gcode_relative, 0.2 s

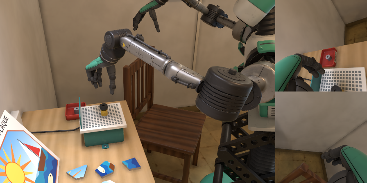R 572 -148 296, 0 0 -100, 100 0 0, 96, tips 15 -12 123, 21 106 124, 4 106 125, -13 107 122, -28 104 102. L 566 304 199, -1 0 -100, -91 41 1, 59, tips 16 -10 125, 24 -84 126, 6 -85 125, -10 -39 62, -22 -40 56. Camera 176 990 593, 32 -82 -47, -93 -36 -1

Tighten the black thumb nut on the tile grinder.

T1 G91 G1 X-0.1 Y-0.2 Z0.0
T2 G91 G1 X-17.8 Y-2.8 Z29.6 A0.0 B0.0 C0.0 S59.9
T2 M100 (little) 0.2 0.1 0.1
